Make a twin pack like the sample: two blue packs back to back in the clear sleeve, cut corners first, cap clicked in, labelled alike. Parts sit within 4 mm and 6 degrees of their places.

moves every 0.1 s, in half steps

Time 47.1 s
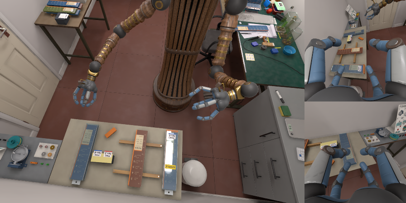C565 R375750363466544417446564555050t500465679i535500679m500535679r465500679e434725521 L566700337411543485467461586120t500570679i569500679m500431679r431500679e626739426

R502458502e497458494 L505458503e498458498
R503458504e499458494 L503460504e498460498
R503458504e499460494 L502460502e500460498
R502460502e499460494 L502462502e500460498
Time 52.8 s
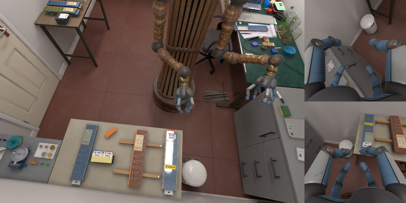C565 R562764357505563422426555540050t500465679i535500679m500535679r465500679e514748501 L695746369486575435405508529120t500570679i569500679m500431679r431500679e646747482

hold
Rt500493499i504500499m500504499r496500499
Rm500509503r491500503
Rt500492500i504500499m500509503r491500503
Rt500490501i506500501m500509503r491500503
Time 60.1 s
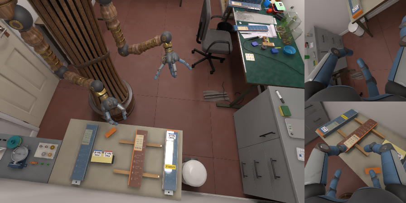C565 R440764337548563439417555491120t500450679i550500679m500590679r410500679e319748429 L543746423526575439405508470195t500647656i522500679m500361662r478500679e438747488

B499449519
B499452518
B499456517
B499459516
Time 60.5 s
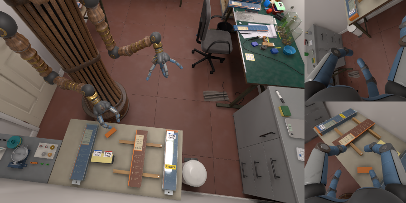C565 R430764331551563442417555486120t500450679i550500679m500590679r410500679e303748416 L527746423529575440407508465195t500647656i522500679m500361662r478500679e419747482

B499463514
B500467512
B500471511
B499475510
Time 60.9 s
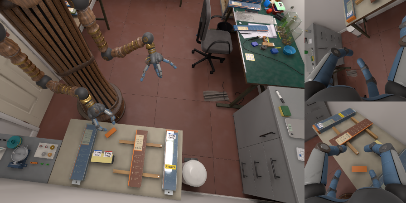C565 R422764327554563444418555483120t500450679i550500679m500590679r410500679e292748407 L516746422532575442408508461195t500647656i522500679m500361662r478500679e405747477

B499480508
B500484506
B500488504
B500493503
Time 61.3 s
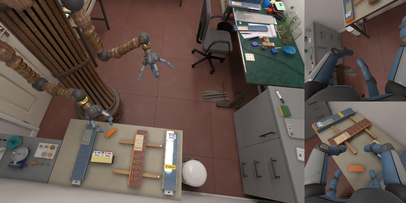C565 R419764325555563445418555482120t500450679i550500679m500590679r410500679e287748402 L510746422533575442409508459195t500647656i522500679m500361662r478500679e399747474

B500497501
hold
hold
hold
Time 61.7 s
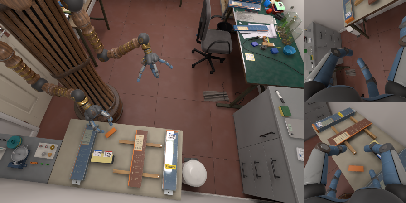C565 R419764324555563445418555481120t500450679i550500679m500590679r410500679e287748401 L510746422533575442409508459195t500647656i522500679m500361662r478500679e398747474

hold
hold
R495524497
R495550497500502500500
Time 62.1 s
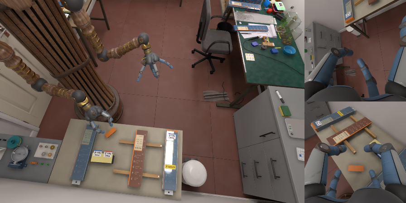C565 R418768324554563445418554482120t500450679i550500679m500590679r410500679e286748401 L510746422533575442409508459195t500647656i522500679m500361662r478500679e398747474

R495566495
R495576493500502498500
R495572495
R495556497500502500500
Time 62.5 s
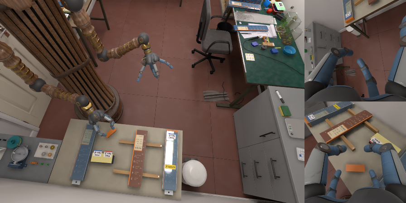C565 R418784322554563444418555483120t500450679i550500679m500590679r410500679e283748400 L510746422533575442409508459195t500647656i522500679m500361662r478500679e398747474

R496528499
R496506501
hold
hold
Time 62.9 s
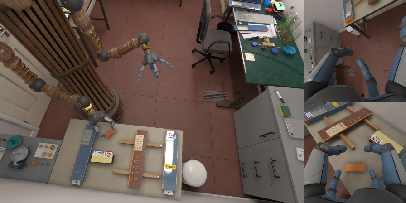C565 R418787322553563443418555483120t500450679i550500679m500590679r410500679e283748400 L510746422533575442409508459195t500647656i522500679m500361662r478500679e398747474

R503520495502500500500
R511542492
R510542490
R506534491
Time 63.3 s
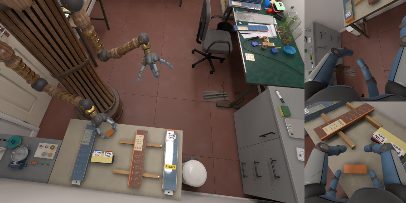C565 R420795320553563444418555484120t500450679i550500679m500590679r410500679e286748401 L510746422533575442409508459195t500647656i522500679m500361662r478500679e398747474

R505530493
R503526495
R500516498
hold
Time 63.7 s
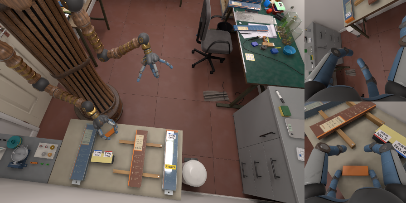C565 R421799319553563444418555484119t500450679i550500679m500589679r410500679e288748402 L510746422533575442409508459195t500647656i522500679m500361662r478500679e398747474

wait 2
Rm499501500
hold
R498500498
Rm498502500
hold
Rm498503500
hold
Rm499502500r513501501
R496500499m500488501r516500501
